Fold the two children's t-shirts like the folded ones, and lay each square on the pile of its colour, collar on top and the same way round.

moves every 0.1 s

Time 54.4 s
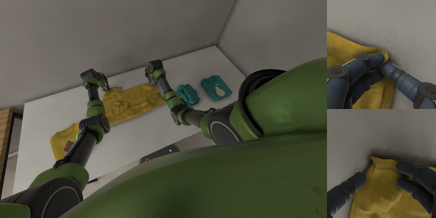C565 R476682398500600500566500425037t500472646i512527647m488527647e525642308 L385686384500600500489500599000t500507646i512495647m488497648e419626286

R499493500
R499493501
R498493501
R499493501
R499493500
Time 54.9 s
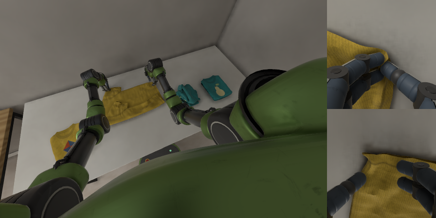C565 R476680398500600500566500425038t500472646i512527647m488527647e525641309 L385686384500600500489500599000t500507646i512495647m488497648e419626286

R499493500
hold
hold
hold
hold
R499502498
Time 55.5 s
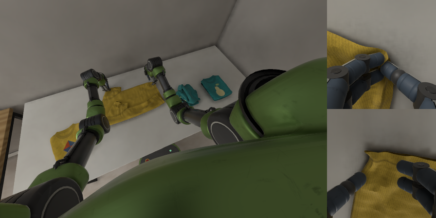C565 R475678399500600500566500425038t500472646i512527647m488527647e525641310 L385686384500600500489500599000t500507646i512495647m488497648e419626286

R498505497500500499500
R497508496499500499500
R497510496
R498510496498500499500
R498509496
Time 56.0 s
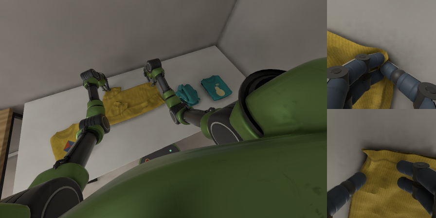C565 R474682397501600498566498425038t500472646i512527647m488527647e524641309 L385686384500600500489500599000t500507646i512495647m488497648e419626286

R498507497499500499500
R499503498
hold
hold
R500502499
R500505499
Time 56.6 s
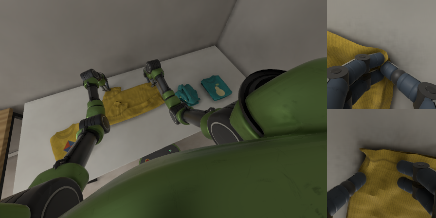C565 R474683397502600498566497425038t500472646i512527647m488527647e524641309 L385686384500600500489500599000t500507646i512495647m488497648e419626286

R500507499
R500507499
R500505500
R500503500
hold
hold
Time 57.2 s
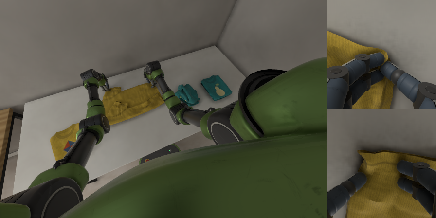C564 R473686397502600498566497425037t500473645i512527647m488527647e524641309 L385686384500600500489500599000t500507646i512495647m488497648e419626286

R502500498t500504500i500495500m500495500
R503500496t500505500i500494500m500494500
R504500495
R504500495t500505500i500494499m500494499
R503500496t500504500i500494500m500494500
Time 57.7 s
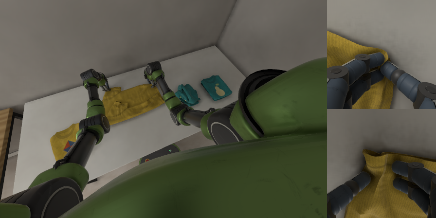C564 R474686396502600498566497425026t500477645i512521647m488521647e524642308 L385686384500600500489500599000t500507646i512495647m488497648e419626286

R503500496t500504500i500495500m500495500
R503500496t500504500i500495500m500495500
R504500496t500504500i500495500m500495500
R504500496t500504500i500495500m500495500
R504500496t500504500i500495500m500495500
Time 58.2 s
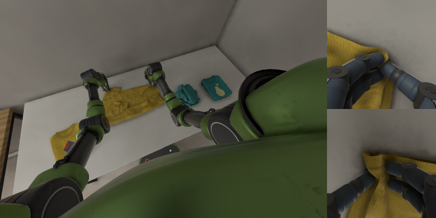C564 R475686395502600498566497425013t500483645i512514647m488514647e525642307 L385686384500600500489500599000t500507646i512495647m488497648e419626286

R503500496t500504500i500495500m500495500
R503500496t500504500i500495500m500495500
R503500496t500504500i500495500m500495500
R503500496t500504500i500495500m500495500
R503500497t500505500i500495500m500495500
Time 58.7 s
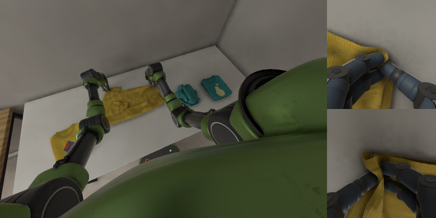C564 R477686394502600498566497425002t500488646i512507647m488508647e526643305 L385686384500600500489500599000t500507646i512495647m488497648e419626286

Rt500505500i500495500m500494500
Rt500501499i500494499m500494499
Rt500508497i500494498m500494498
Rt500519491i500486493m500487493
R501501499t500528485i500480489m500480489
Rt500530483i500478487m500478487
Ri500479488m500478488
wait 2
R501497499502499500500 L501491497502500501500
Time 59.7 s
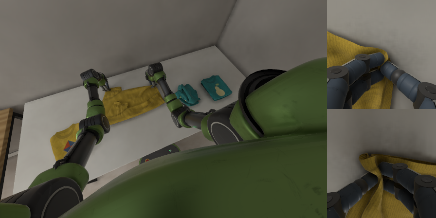C564 R477686393502600498566497425000t500488646i512504647m488505647e526643305 L385686384500600500489500599000t500507646i512495647m488497648e419626286

R501494498503499501500 L503481494503500501500
R501491498505498502500 L504472490505500502500
R501488497506498502500 L505468488505501502500
R501488497506498502500 L506468485505501503500
R501488496506498502500 L507469484505501503500
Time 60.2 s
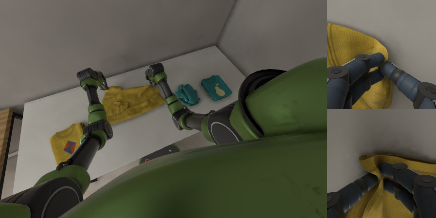C565 R477683393500600503568503426000t500488646i512504647m488505647e528645302 L387677381498600505490494599000t500507646i512495647m488497648e422631280

R501489497505498502500 L508471482505501503500
R502490497505498502500 L510473480505501502500
R502490496505498502500 L510474478505501502500
R502491496506498502500 L511476476505501502500
R502491495506498502500 L511478474504501502500
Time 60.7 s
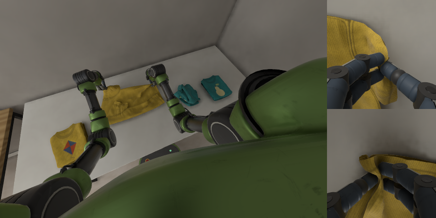C565 R478679392497599510570509429000t500488646i512504647m488505647e530647298 L390666374494599513491487599000t500507646i512495647m488497648e425638272

R502492495506498502500 L512480473504501502500
R502493495505498502500 L513483472504501502500
R502494496505498502500 L513486473504501502500
R502495497 L509490480503501502500
L505494488
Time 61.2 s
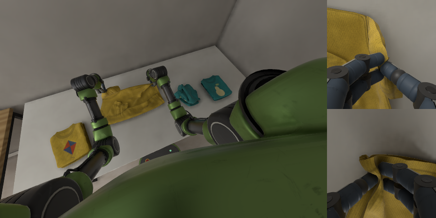C564 R478676391494598517571516431000t500488646i512504647m488505647e532648295 L394660364491598519493481598000t500507646i512495647m488497648e429644263

hold
R500499500501500500500
hold
R500499499
hold
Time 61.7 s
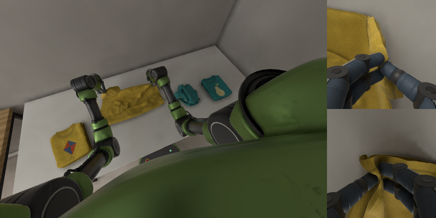C564 R478676390494598519571517432000t500488646i512504647m488505647e532649294 L395659363491598519493481598000t500507646i512495647m488497648e429645262

hold
R501498498502499501500 L505497490502500501500
R502497497503499502500 L509496481503500501500
R502497496505498502500 L512496473505501502500
R503497495505498502500 L513496470505501502500
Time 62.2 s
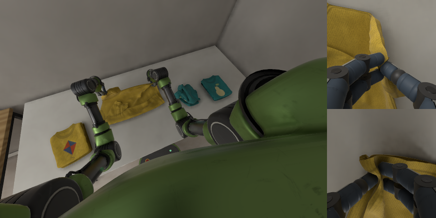C565 R479676390492597522572521433000t500488646i512504647m488505647e533649292 L397658358490597522494477597000t500507646i512495647m488497648e431647257

R502498494506498502500 L513499470505501503500
R502499495506498502500 L513502470505501502500
R502501495506498502500 L513506471505501502500
R502501495506498502500 L513508472505501502500
R502502496506498502500 L512511473505501503500
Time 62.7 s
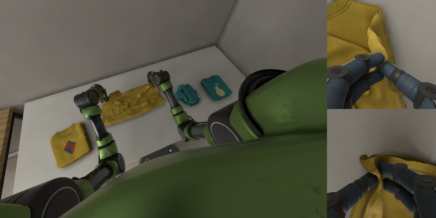C564 R479676388489595529573527437000t500488646i512504647m488505647e535651287 L402660347487595529496470595000t500507646i512495647m488497648e437652243

R502503496505498502500 L512514474505501503500
R502504496505498503500 L511517475505501503500
R502505496505498502500 L510519477505501502500
R502506496506498502500 L509521479505501502500
R501506496506498502500 L508523481505501502500
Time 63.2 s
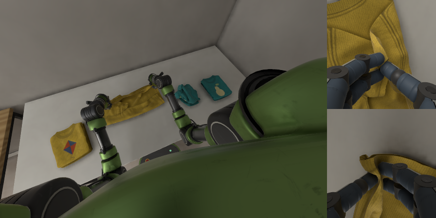C564 R479678388486592536574534441000t500488646i512504647m488505647e538652283 L406667338484592536499464593000t500507646i512495647m488497648e443654228

R501507496506498502500 L507525483505501502500
R502507497506498502500 L507526485505501503500
R502508498506498502500 L505527487505501503500
R502508498505498502500 L505527490505501503500
R501506498504499502500 L503520493
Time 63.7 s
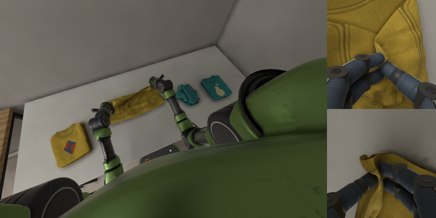C564 R480681387482589542574540446000t500488646i512504647m488505647e540653278 L408677333481589542501458591000t500507646i512495647m488497648e447654216

hold
R500501499
hold
hold
hold
R501499496 L502500497
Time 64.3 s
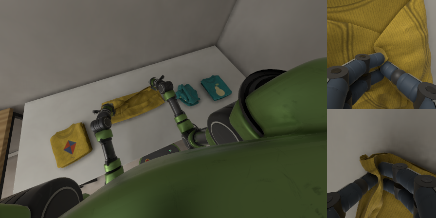C564 R480681387481588543574542447000t500488646i512504647m488505647e541653277 L408679333481588543502457590000t500507646i512495647m488497648e448653213

R503499494 L503500494
R504499491500499500500 L504500492
R504499491 L505500491
R505499491 L505500491
R505499491 L505500491
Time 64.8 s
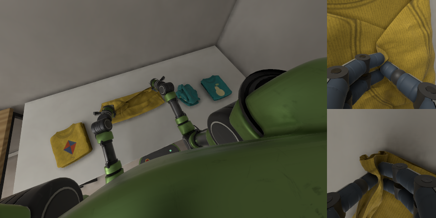C564 R481681384481588543574541447000t500488646i512504647m488505647e542654275 L410680330481588543502457590000t500507646i512495647m488497648e449653211

R505499491 L505500492
R504499491 L504500492
L503500494
hold
R501499498
